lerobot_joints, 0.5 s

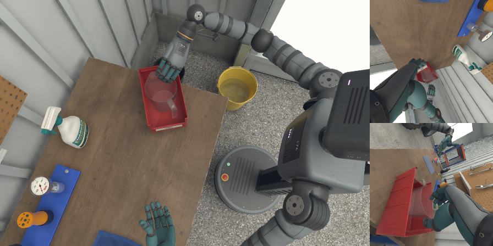R joints 69 37 -40 65 -79 81 94, 568 -151 171, 42 24 -88, -15 97 19, 53, tips 15 13 124, 21 83 125, 2 78 125, -13 81 122, -27 82 110. L joints 30 47 26 93 95 -99 143, 475 316 278, 63 -75 20, -9 19 98, 96, tips 15 36 107, 21 -129 107, 4 -131 108, -12 -131 104, -31 -125 83. Torso joints 767. Camera 383 260 1021, 8 -27 -96, -95 -30 1
{"right_j1.pos": 68.6, "right_j2.pos": 36.8, "right_j3.pos": -39.9, "right_j4.pos": 64.8, "right_j5.pos": -78.8, "right_j6.pos": 81.2, "right_j7.pos": 93.7, "right_grip.pos": 55, "right_thumb_x.pos": 14.7, "right_thumb_y.pos": 13.0, "right_thumb_z.pos": 124.1, "right_index_x.pos": 20.6, "right_index_y.pos": 83.2, "right_index_z.pos": 125.2, "right_middle_x.pos": 2.3, "right_middle_y.pos": 78.5, "right_middle_z.pos": 125.3, "right_ring_x.pos": -13.0, "right_ring_y.pos": 81.1, "right_ring_z.pos": 121.9, "right_little_x.pos": -27.4, "right_little_y.pos": 82.0, "right_little_z.pos": 110.0, "left_j1.pos": 29.9, "left_j2.pos": 47.3, "left_j3.pos": 25.7, "left_j4.pos": 92.6, "left_j5.pos": 95.2, "left_j6.pos": -99.3, "left_j7.pos": 142.7, "left_grip.pos": 100, "left_thumb_x.pos": 14.7, "left_thumb_y.pos": 35.9, "left_thumb_z.pos": 106.6, "left_index_x.pos": 20.6, "left_index_y.pos": -129.4, "left_index_z.pos": 107.5, "left_middle_x.pos": 3.7, "left_middle_y.pos": -130.8, "left_middle_z.pos": 107.7, "left_ring_x.pos": -12.4, "left_ring_y.pos": -130.7, "left_ring_z.pos": 104.4, "left_little_x.pos": -30.7, "left_little_y.pos": -125.0, "left_little_z.pos": 83.2, "t1.pos": 766.6}

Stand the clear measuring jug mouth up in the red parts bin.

{"right_j1.pos": 69.4, "right_j2.pos": 47.1, "right_j3.pos": -35.8, "right_j4.pos": 81.4, "right_j5.pos": -73.3, "right_j6.pos": 85.3, "right_j7.pos": 105.9, "right_grip.pos": 94, "right_thumb_x.pos": 14.8, "right_thumb_y.pos": -6.0, "right_thumb_z.pos": 124.2, "right_index_x.pos": 20.6, "right_index_y.pos": 101.2, "right_index_z.pos": 125.2, "right_middle_x.pos": 4.2, "right_middle_y.pos": 99.7, "right_middle_z.pos": 125.4, "right_ring_x.pos": -12.0, "right_ring_y.pos": 101.1, "right_ring_z.pos": 121.9, "right_little_x.pos": -27.9, "right_little_y.pos": 99.8, "right_little_z.pos": 104.4, "left_j1.pos": 30.0, "left_j2.pos": 47.3, "left_j3.pos": 25.6, "left_j4.pos": 92.5, "left_j5.pos": 95.2, "left_j6.pos": -99.3, "left_j7.pos": 142.6, "left_grip.pos": 100, "left_thumb_x.pos": 14.6, "left_thumb_y.pos": 36.1, "left_thumb_z.pos": 106.5, "left_index_x.pos": 20.6, "left_index_y.pos": -129.4, "left_index_z.pos": 107.4, "left_middle_x.pos": 3.8, "left_middle_y.pos": -130.8, "left_middle_z.pos": 107.7, "left_ring_x.pos": -12.4, "left_ring_y.pos": -130.7, "left_ring_z.pos": 104.3, "left_little_x.pos": -30.6, "left_little_y.pos": -125.6, "left_little_z.pos": 83.6, "t1.pos": 766.6}
